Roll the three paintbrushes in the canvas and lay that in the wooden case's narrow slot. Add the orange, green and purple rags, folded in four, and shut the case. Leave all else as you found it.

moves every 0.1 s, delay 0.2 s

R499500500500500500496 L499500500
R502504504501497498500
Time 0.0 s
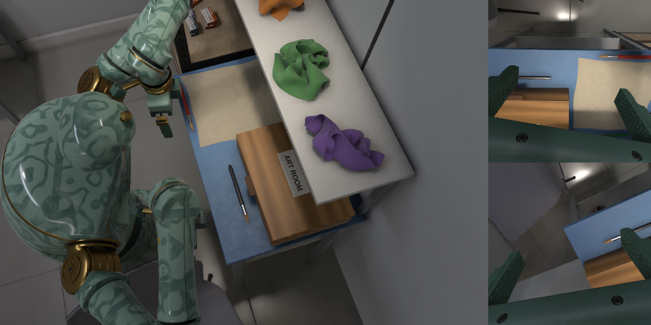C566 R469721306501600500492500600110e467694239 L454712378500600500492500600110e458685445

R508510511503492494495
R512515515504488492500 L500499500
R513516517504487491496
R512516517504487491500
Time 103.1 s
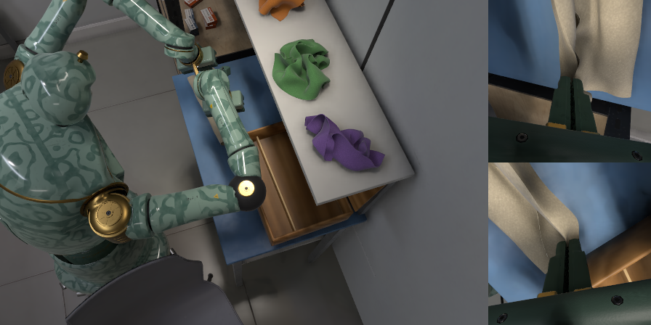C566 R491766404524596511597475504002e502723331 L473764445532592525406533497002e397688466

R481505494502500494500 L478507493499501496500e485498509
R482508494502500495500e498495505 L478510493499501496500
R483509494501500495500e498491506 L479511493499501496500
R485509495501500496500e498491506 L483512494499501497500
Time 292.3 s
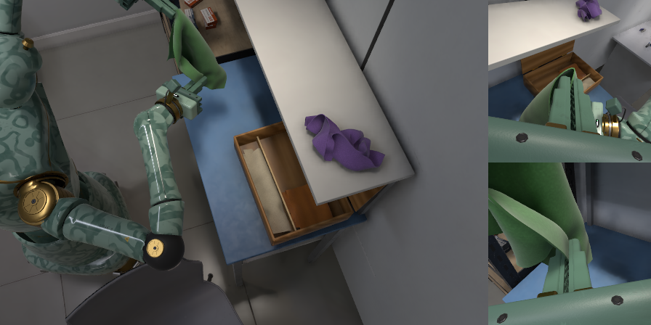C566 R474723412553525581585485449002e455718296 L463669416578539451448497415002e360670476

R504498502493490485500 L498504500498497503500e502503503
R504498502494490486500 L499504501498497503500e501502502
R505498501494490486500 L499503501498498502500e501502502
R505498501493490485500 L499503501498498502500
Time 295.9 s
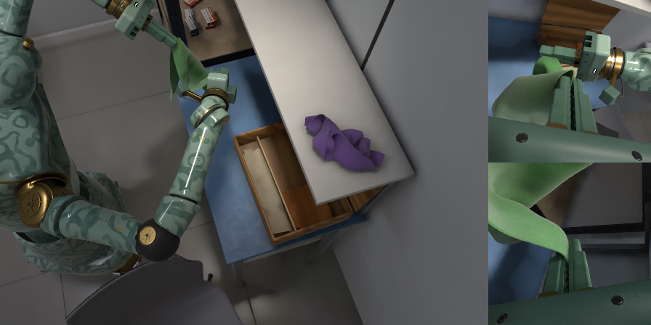C566 R487721416512541590506409540002e454708299 L459692413576560474493467406002e368677478

L481535488480460520500e525509484
L481529489477460517500e523513489
L482524491476461513500e521517494
L484520492477463509500e519519497
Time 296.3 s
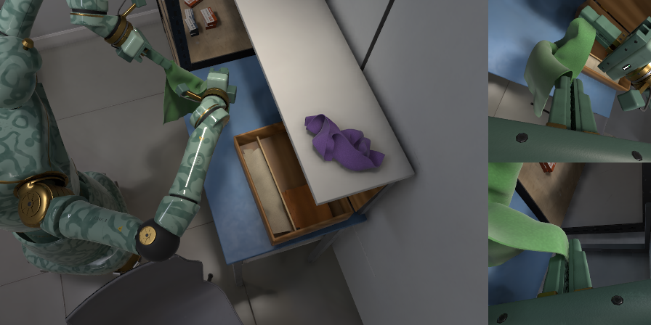C566 R487721416512541590506409540002e454708299 L452707409564577493547454425002e377679471

L485516492479465505500e515518500
L486513492481468502500e514518500
L487510493483470500500e513516498
L489508495485473499500e510513498
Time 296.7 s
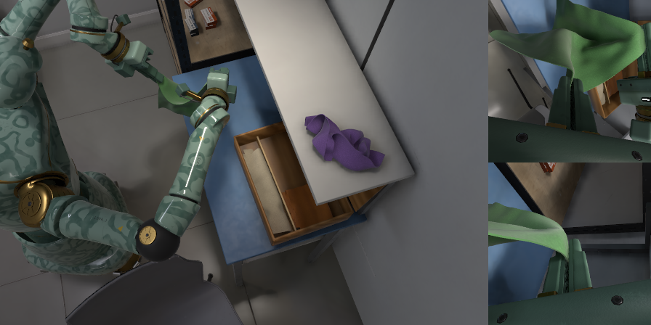C566 R487721416512541590506409541002e454708299 L446716405554584498582447478002e385686470

L491506495488476498500e508510498
L492505496491479497500e507506495
L493503497493484497500e506505495
L494502498495489498500
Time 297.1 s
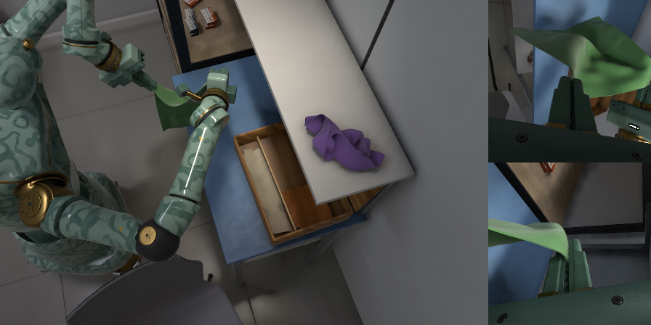C566 R487721416512541590506409541002e454708299 L441720403555583501581446523002e389692469

L497501499497494499500
hold
L499499499500499500500
hold
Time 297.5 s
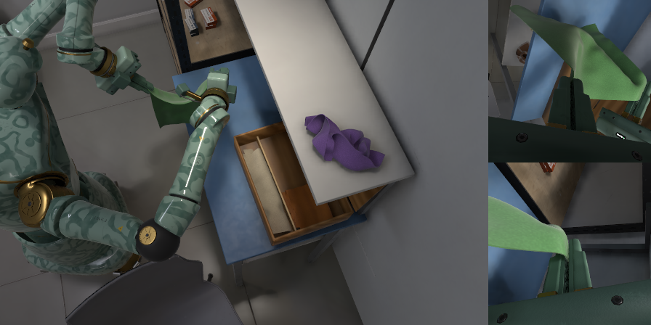C566 R487721416512541590506409540002e454708299 L439721402557582505574446540002e391693468

hold
hold
hold
hold
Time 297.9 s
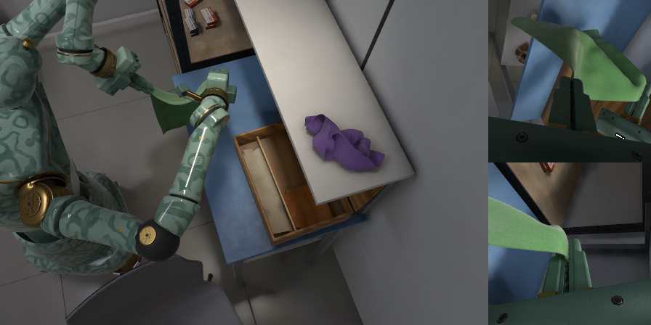C566 R487721416512541590506409540002e454708299 L439721402557582505574446541002e391693467

hold
hold
hold
hold
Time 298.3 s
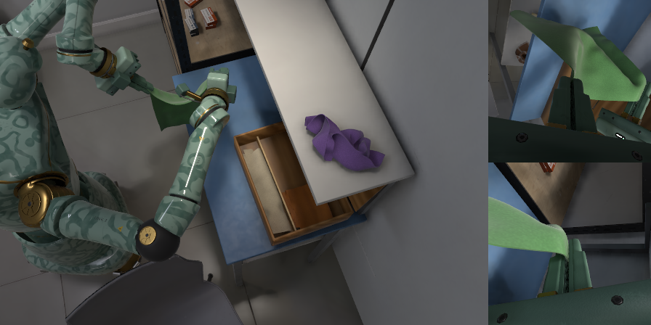C566 R487721416512541590506409540002e454708299 L439721402557582505574446541002e391693467

hold
hold
hold
hold
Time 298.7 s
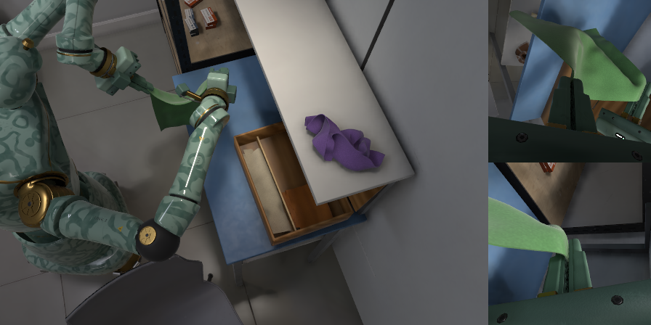C566 R487721416512541590506409540002e454708299 L439721402557582505574446541002e391693467

hold
hold
hold
hold
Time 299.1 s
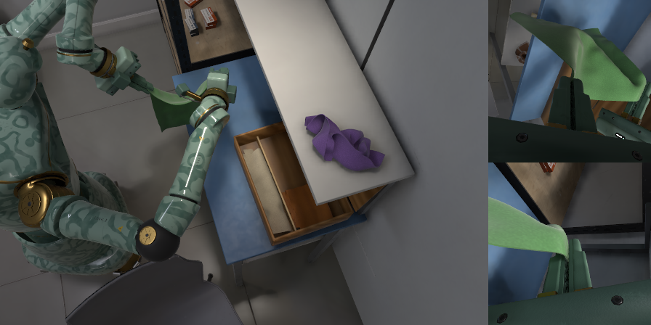C566 R487721416512541590506409540002e454708299 L439721402557582505574446541002e391693467

hold
hold
hold
hold
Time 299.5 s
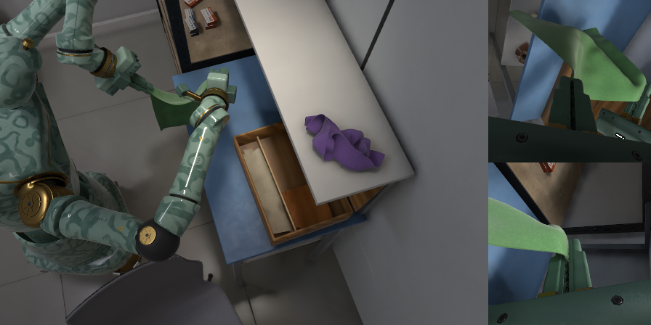C566 R487721416512541590506409540002e454708299 L439721402557582505574446541002e391693467

hold
hold
hold
hold
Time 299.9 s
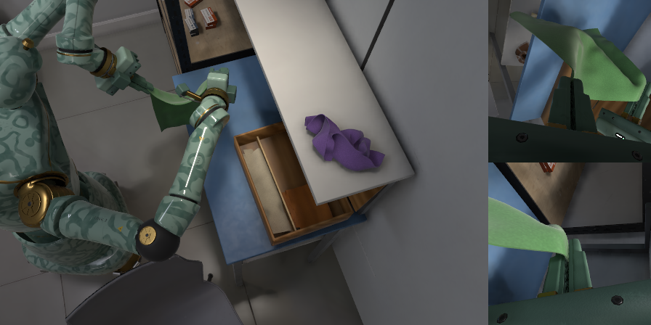C566 R487721416512541590506409540002e454708299 L439721402557582505574446541002e391693467

hold
R510500501503501499500 L508501500
R521501502505502499500 L517502500
R527502502506502499500 L523503499
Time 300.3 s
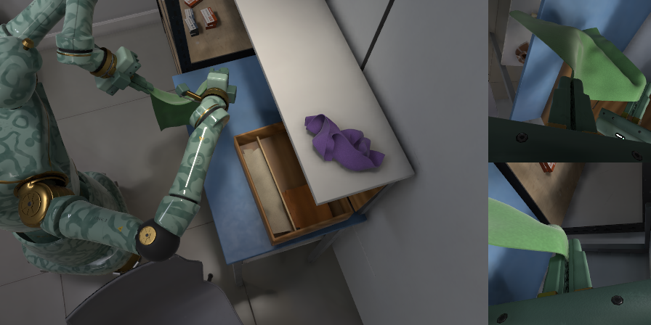C566 R487721416512541590506409540002e454708299 L439721402557582505574446541002e391693467

R526502502506502498500 L522502499
R522501501505503498500 L518502499500500499500
R518502501504503499500 L515503499
R516503501504503499500 L514504499
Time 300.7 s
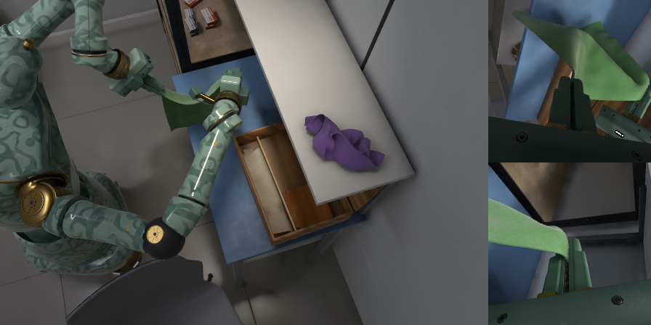C566 R497722417515534593506406533002e456714302 L447723402556582505574447541002e393695465

R516504501504503499500 L514504499
R512504500 L510503499
R508501500 L505503499
R504500500 L503502499
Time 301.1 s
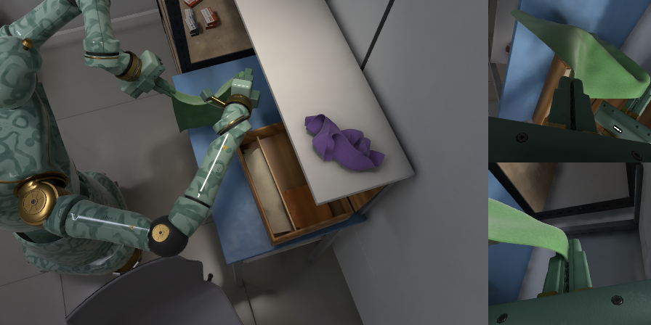C566 R504723417519528594506404528002e458718304 L454724402557582505574446541002e395697463

R504501500 L503502499
hold
R501500499
L499499500
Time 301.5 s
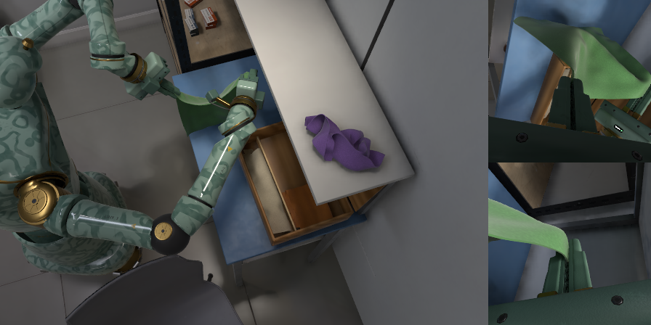C566 R507724417520528594506404527002e458719305 L456726401557582505574446541002e396698462

hold
hold
hold
R499499500
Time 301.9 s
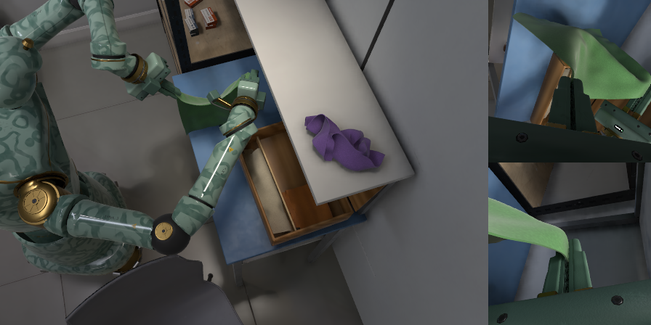C566 R508724417520528594506404527002e458720305 L456726401557582505574446541002e396698462

hold
hold
hold
hold
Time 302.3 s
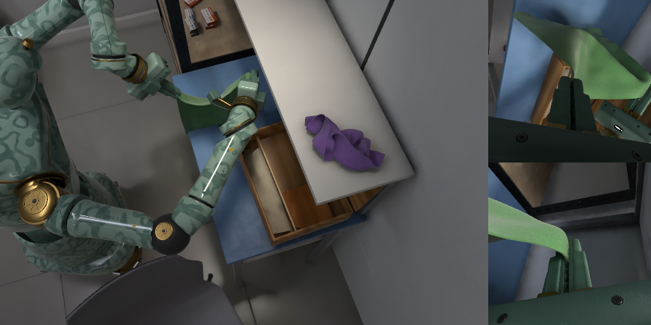C566 R508724417520528594506404527002e458720305 L456726401557582505574446541002e396698462

hold
hold
hold
hold
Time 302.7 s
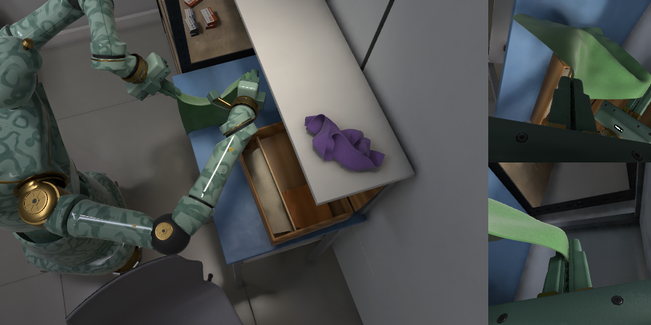C566 R508724417520528594506404527002e458720305 L456726401557582505574446541002e396698462

hold
hold
R497502504499500500500 L496500504
R496505508498500501500 L492501508
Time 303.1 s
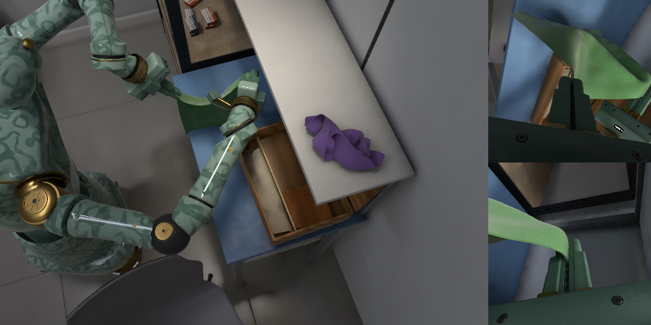C566 R508724417520528594506404527002e458720305 L456726401557582505574446541002e396698462

R495506510497500501500 L489501510
R495506510496500500500 L490502510
R494508513495499500500 L491505513
R493511517494499501500 L492509517
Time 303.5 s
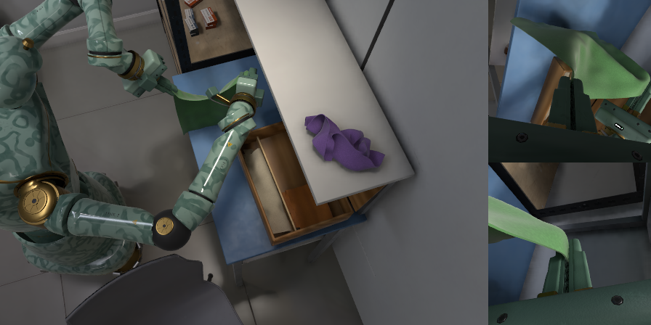C566 R506727420520531593507405530002e459719307 L454726405557582505573446541002e395698465

R492514520493499501500e501490519 L492512520
R493514519493499501500e501490521 L493513519
R492513518494499501500 L492512519
R492514518494499501500 L492512519
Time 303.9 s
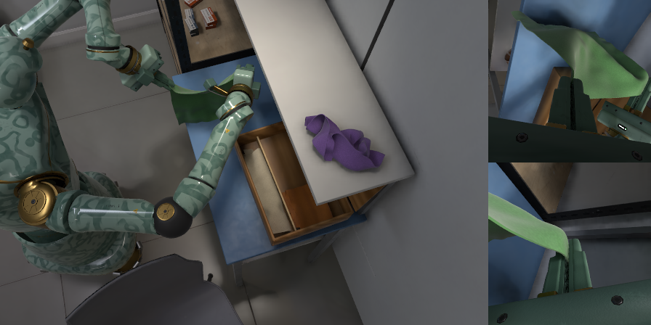C566 R504732427518539590508408539002e460716314 L451731412557582505573446541002e392701473

R492513519493499501500 L492512520
R493513519493498501500 L493513520
R493514517494498501500 L494514517
R494516514494499500500 L495515515501500501500
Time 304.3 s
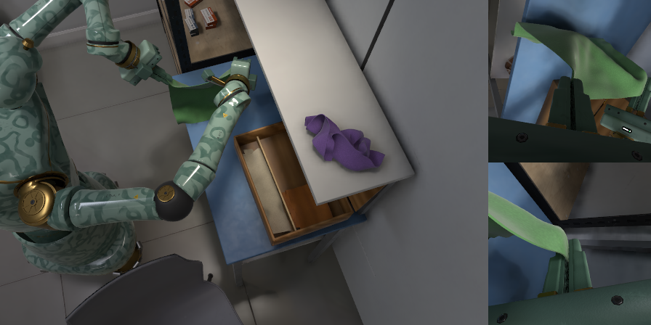C566 R501738435515548586509412547002e460713322 L448736420557582505573446541002e388706481

R495516513494499500500 L495516514
R495515513495498501500 L494516513502501500500
R494516514495498501500 L494516514
R494515512495499501500 L495515513501500500500
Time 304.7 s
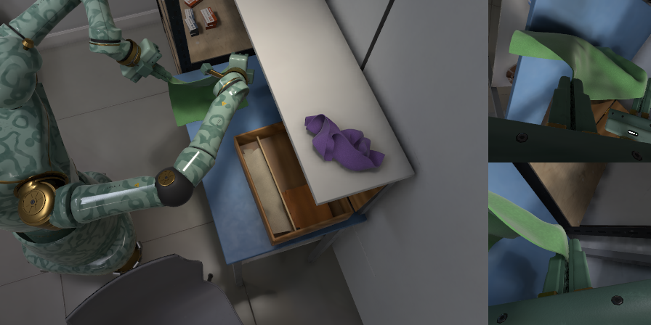C566 R499744442513555582508417555002e460713331 L446743427557582506574446540002e384710486

R496509508496499500500 L496509508
hold
hold
hold
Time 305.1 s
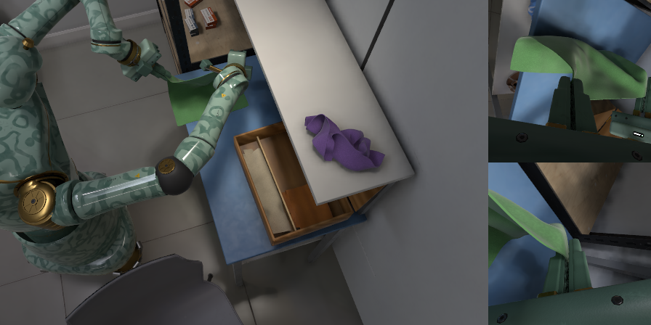C566 R498750446511560579508420560002e459715338 L444748431557582507574445539002e381714491

hold
hold
hold
R498504503498500500500 L498505504501501500500
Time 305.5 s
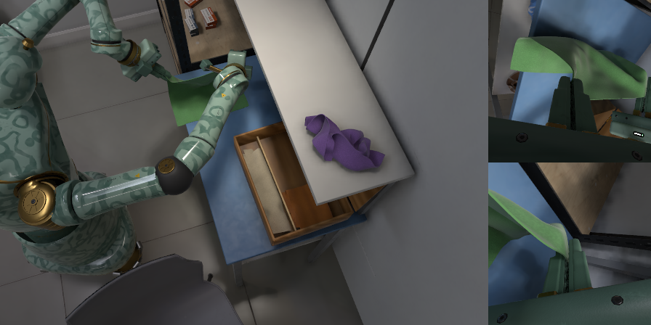C566 R498750446511560579508420560002e459715338 L444748431557582507574445539002e381714491

R497510507496499500500 L497511508
R496513510495498501500 L496514510501501501500
R496513510495498501500 L496513510501501502500
R495512509495499500500 L496513509
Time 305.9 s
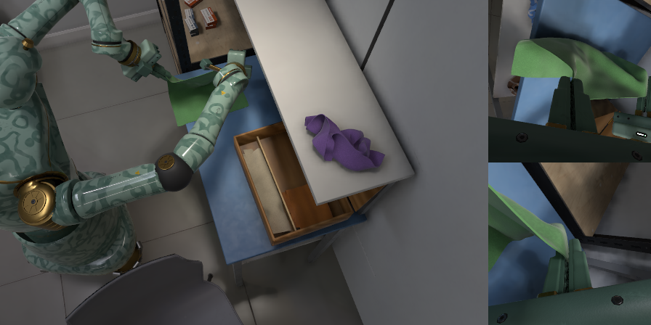C566 R497752448510563577508422563002e458715341 L444751433557582507575445538002e380716492

R496513508495499500500 L496514509501501501500
R498516503494498500500 L498519503502501501500
R500520497494497501500 L501522496502500502500
R502519492494497501500 L503520489501500502500
